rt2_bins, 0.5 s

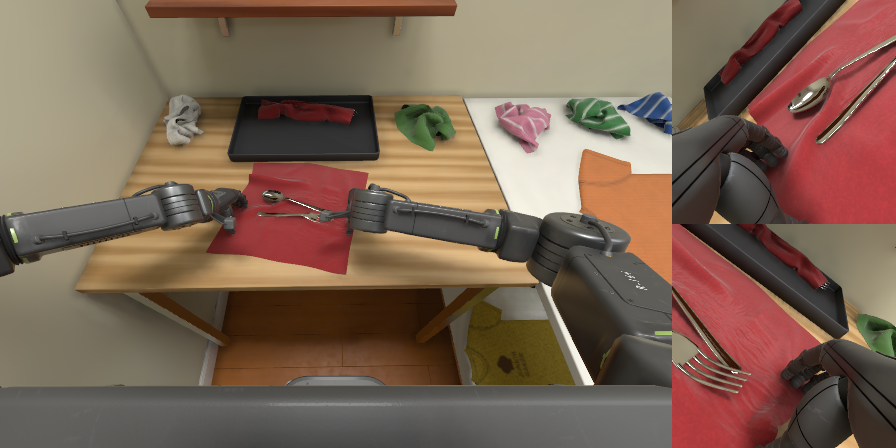R 513 -37 862, 4 10 -99, 100 -8 4, 71, tips 17 -3 104, 18 80 105, 4 80 105, -10 81 102, -23 82 89. L 510 238 862, 2 -4 -100, -99 17 -3, 63, tips 13 -2 104, 18 -77 105, 4 -77 105, -10 -78 102, -23 -76 91. Base. Head 0 57. Camera 122 2 1436, 54 0 -84, 0 -100 0

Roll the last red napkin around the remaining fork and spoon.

0 127 112 127 128 128 128 38 124 130 128 128 128 128 128 128 128 128 128 128 128 128 128 127 128 128 128 127 130 58 128 128 128 128 128 128 128 128 128 128 128 128 128 128 128 128 128 128 128 128
